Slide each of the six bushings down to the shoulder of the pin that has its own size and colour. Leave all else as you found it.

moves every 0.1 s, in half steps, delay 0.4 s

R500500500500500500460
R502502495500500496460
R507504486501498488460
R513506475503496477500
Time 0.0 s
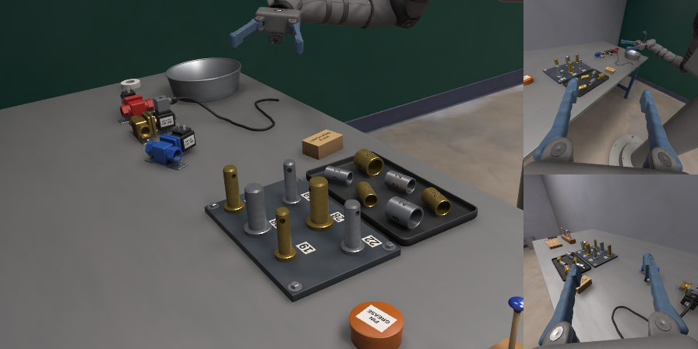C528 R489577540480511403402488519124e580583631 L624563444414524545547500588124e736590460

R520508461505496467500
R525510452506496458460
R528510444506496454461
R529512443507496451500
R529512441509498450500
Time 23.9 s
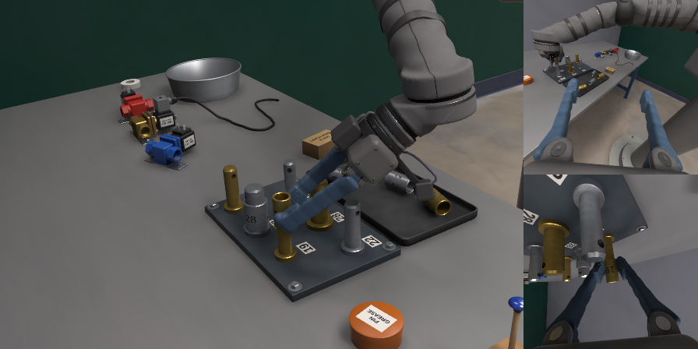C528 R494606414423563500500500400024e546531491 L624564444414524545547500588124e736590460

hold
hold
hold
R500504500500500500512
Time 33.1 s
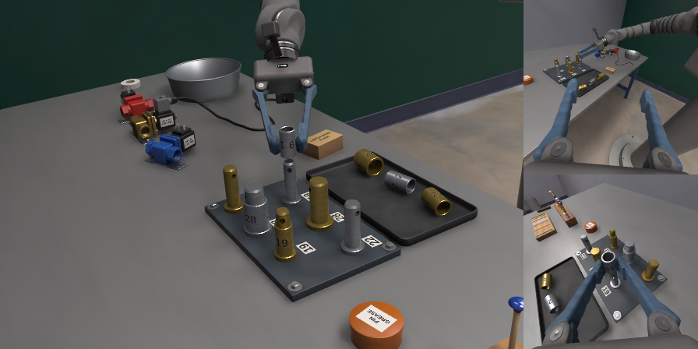C528 R497596451499550413400500501024e508538587 L624564444414524545547500588124e736590460

R500552500
R500562500
R500566500
R500564500
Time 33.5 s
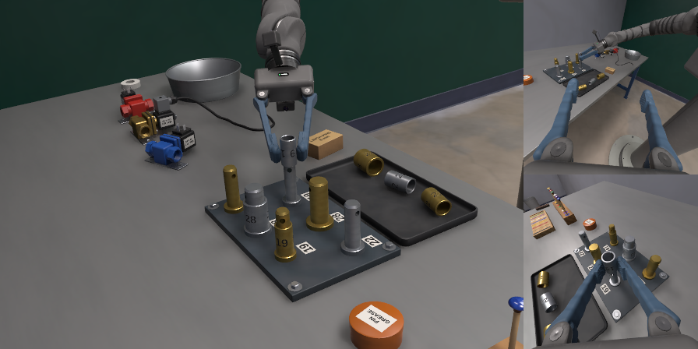C528 R498600451500550413400500501024e508540586 L624564444414524545547500588124e736590460

R500552500
R500540500
R500522500
hold
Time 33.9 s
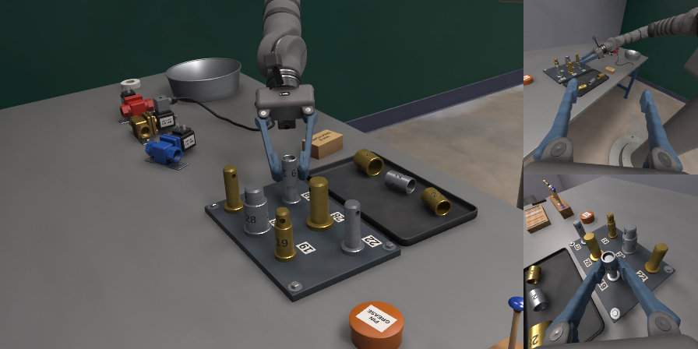C528 R498609451500550413400500501024e509543584 L624563444414524545547500588124e736590460

R500504500
hold
hold
hold
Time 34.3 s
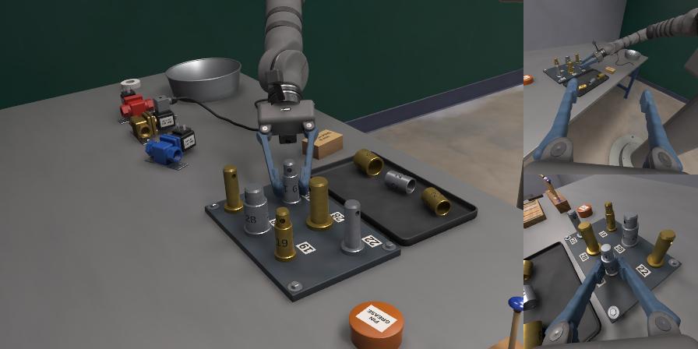C528 R498615451499550413400500501024e509547582 L624564444414524545547500588124e736590460

R500502500500500500515
hold
hold
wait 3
R500494511
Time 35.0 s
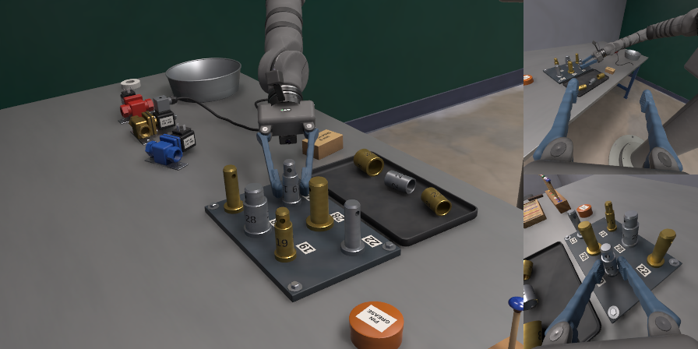C528 R498615451500550413400500501036e509547582 L624564444414524545547500588124e736590460

R500484529503500501500
R514470546506496499500e495450537
R541458558513492501500e494438546
R580456543522486499500
R615466517527484501500
R634478486529482502500
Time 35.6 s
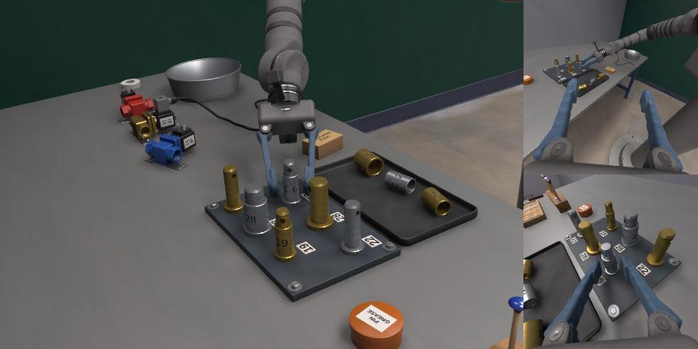C528 R498615452500550413400500501039e509546584 L624564444414524545547500588124e736590460

R641490464530482504500
R642494450530482504500
R641500444530482504500e495534395
R639504443530482504500e498532378
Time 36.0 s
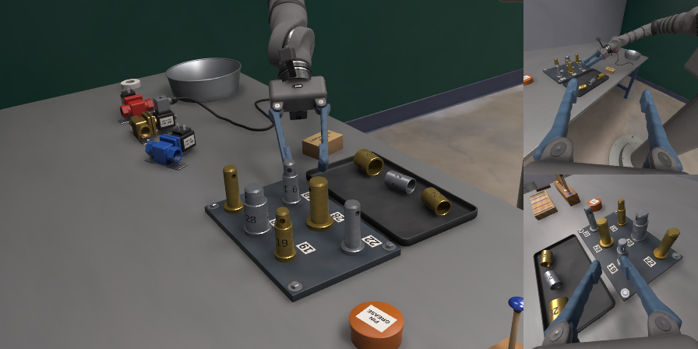C528 R507608460504558418400500495039e509538589 L624563444414524545547500588124e736590460

R636510442528482505500e502528368
R619514447527484506500
R594518456522488505500
R563516470515492504500
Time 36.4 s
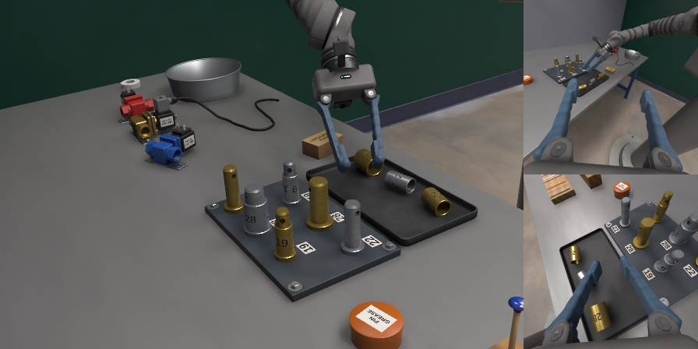C528 R529607453510570429401500485039e508543579 L624564444414524545547499588124e736590460

hold
hold
hold
R502500499
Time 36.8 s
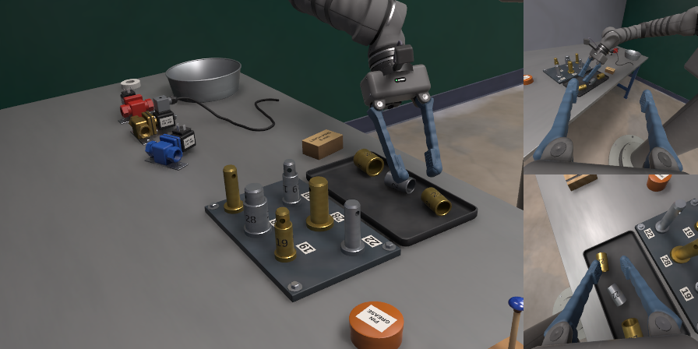C528 R549609444514580442403500477039e508547559 L624564444414524545547499588124e736590460

hold
R500502500
R501514497
R502528495
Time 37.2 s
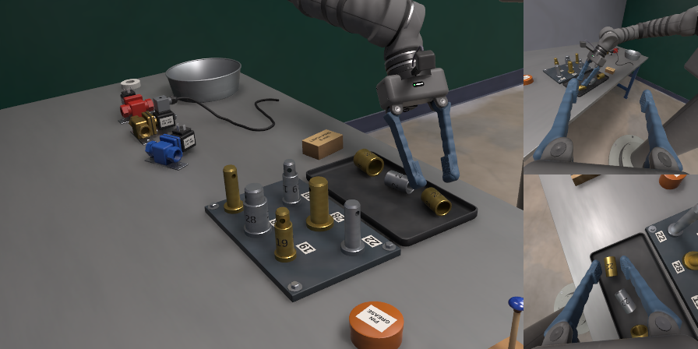C528 R553611442514582445403500475039e509548554 L624564444414524545547500588124e736590460

R505540491
R504542489
R504540489
R503532492
R502520495
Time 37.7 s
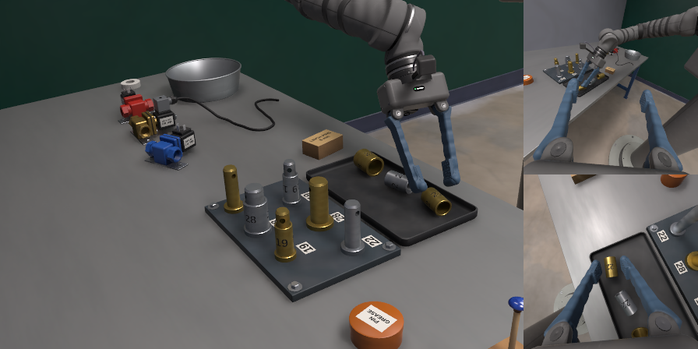C528 R553613442514582445403500475039e510549554 L624564444414524545547500588124e736590460

hold
R500504500
hold
hold
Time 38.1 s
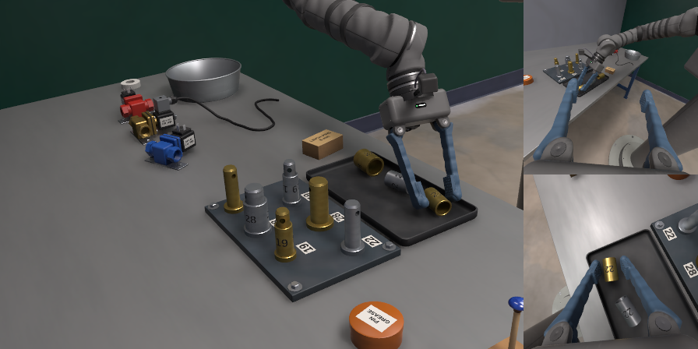C528 R554619440515582445403500475039e511552552 L624564444414524545547499588124e736590460

R500500500500500500461
hold
hold
hold
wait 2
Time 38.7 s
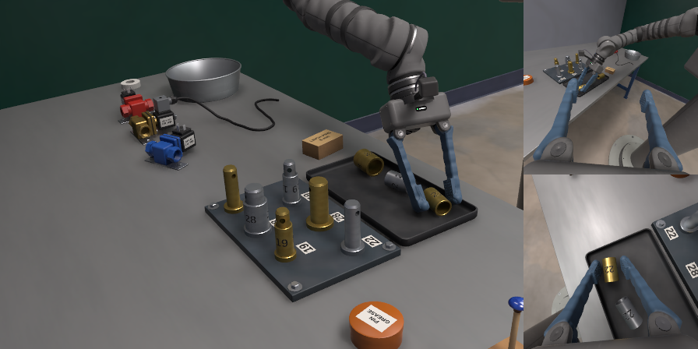C528 R554620440514582444403500475039e511553552 L624564444414524545547500588124e736590460

R498498501
R497488499500504496500
R494476501501508493500
R489470500501516488500
R483468501502520484500
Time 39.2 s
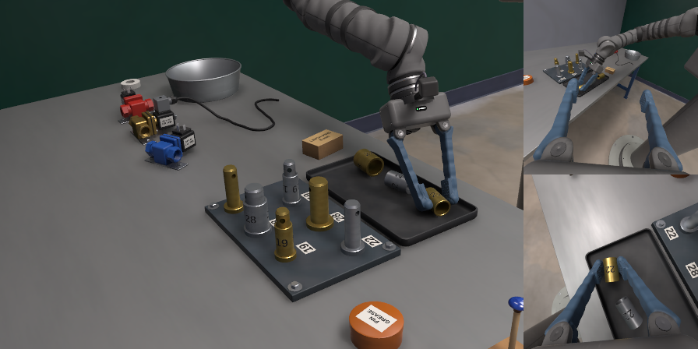C528 R554620440514582444403500475027e511553552 L624564444414524545547500588124e736590460

R477470502502526479500
R471472504501530478500
R465472505501534473500
R460472504502538471500
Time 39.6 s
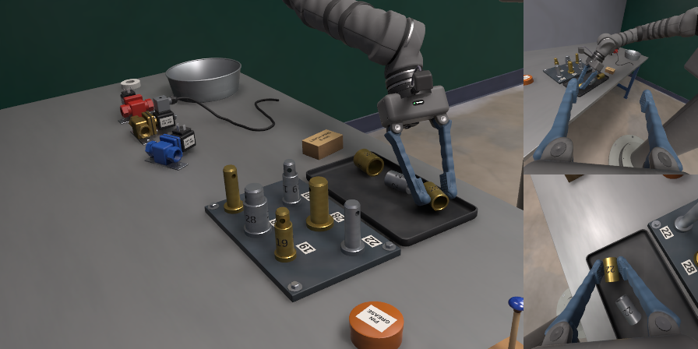C528 R553616440515582444402504480026e511552552 L624564444414524545547500588124e736590460

R458472503502540471500
R458472503503540468500
R456474504503540468500
R454474505503540468500
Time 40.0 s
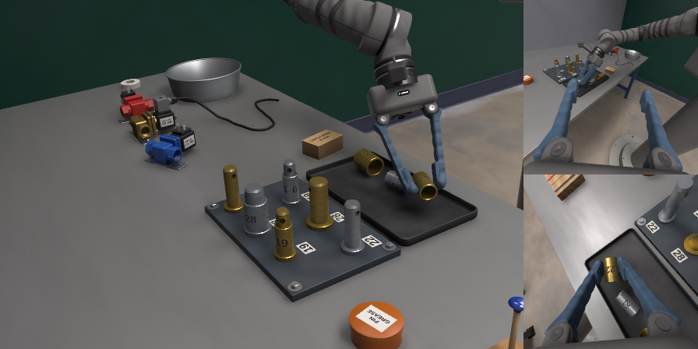C528 R548612441516580442401517496026e510551556 L624564444414524545547500588124e736590460

R454476505503540468500
R452476506503540468500
R452476506502538466500
R454478505502538466500
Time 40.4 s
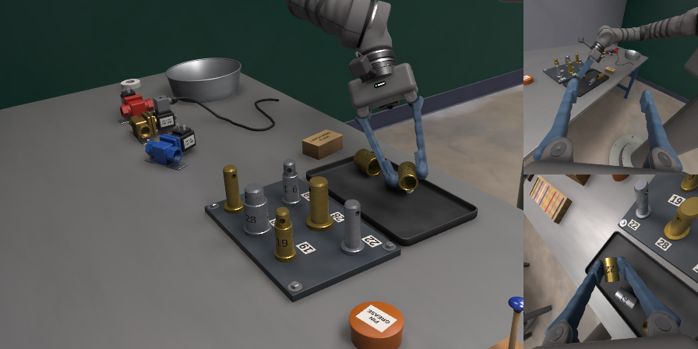C528 R542608441517578440407533518026e510551560 L624564444414524545547500588124e736590460

R451478504502538466500
R451478504504538465500e496490519
R454480505504538465500
R452478506504538465500
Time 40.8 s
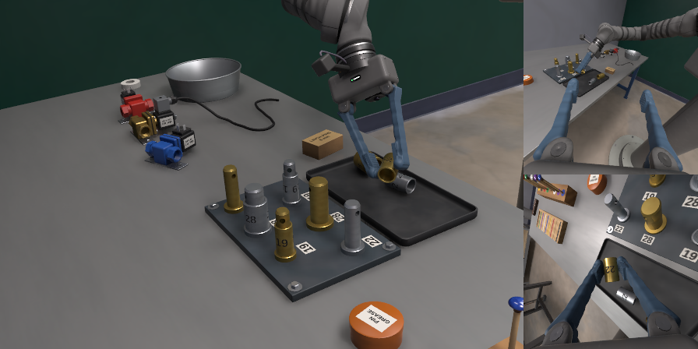C528 R534604442518576438421548537026e509550565 L624564444414524545547500588124e736590460

R452480506504538465500
R452480506504536465500
R451482504504536465500
R452482506504536465500
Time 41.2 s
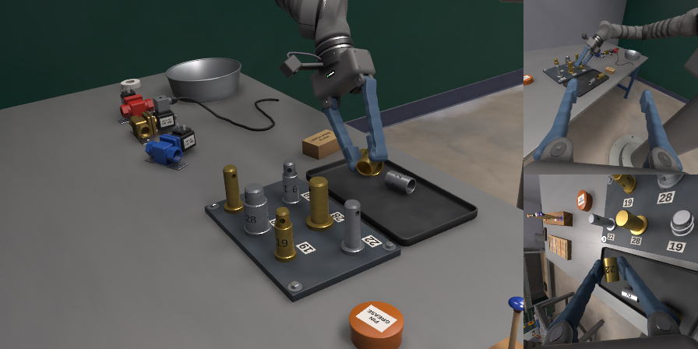C528 R527601443519574435441561553026e509549568 L624564444414524545547500588124e736590460

R450482507506536464500
R450482505505536463500
R450482505505536463500
R451484504505536463500
